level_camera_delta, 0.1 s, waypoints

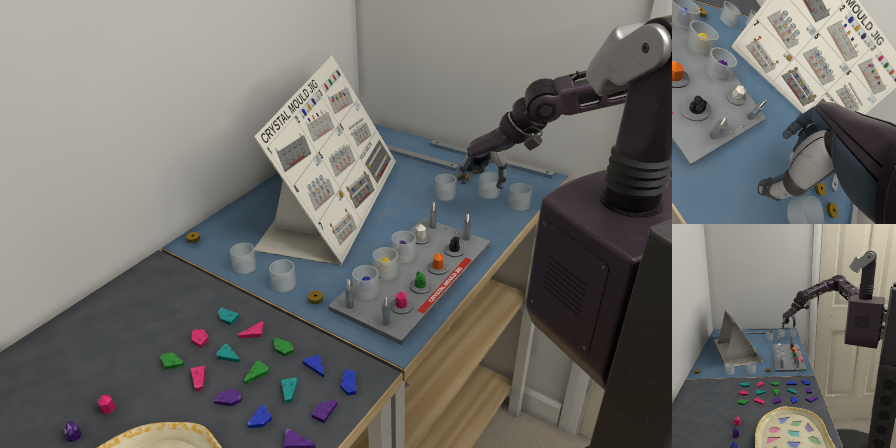R 253 655 1075, 0 100 0, -95 0 33, 39, tips 13 4 104, 12 74 106, 5 37 62, -9 33 55, -18 33 50. Base. Camera 759, -3 57 82, 100 6 0

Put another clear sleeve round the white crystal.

R582510554501500500501t500500500i500500500m500500499r500500500l500500500 B500500500
